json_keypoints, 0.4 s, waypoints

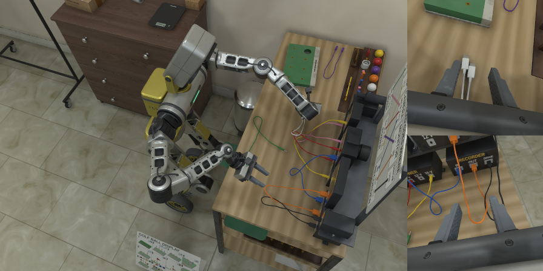R 500 -241 1005, 82 -2 -57, -2 -100 0, 45. L 581 269 908, -8 74 -66, 99 11 0, 45. Base. Camera 582 -847 2292, -26 47 -84, 93 37 -7
{"right": {"points": [402.0, -239.0, 1073.8, 500.9, -208.8, 1004.9, 499.6, -273.4, 1004.9]}, "left": {"points": [590.8, 180.2, 987.4, 613.1, 272.9, 907.7, 548.9, 265.8, 907.7]}, "base": [0.0, 0.0, 0.000]}

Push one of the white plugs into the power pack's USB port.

{"right": {"points": [401.9, -238.8, 1073.9, 500.7, -208.6, 1004.8, 499.4, -273.2, 1004.9]}, "left": {"points": [591.4, 185.0, 983.6, 612.7, 277.9, 903.8, 548.6, 269.9, 903.6]}}
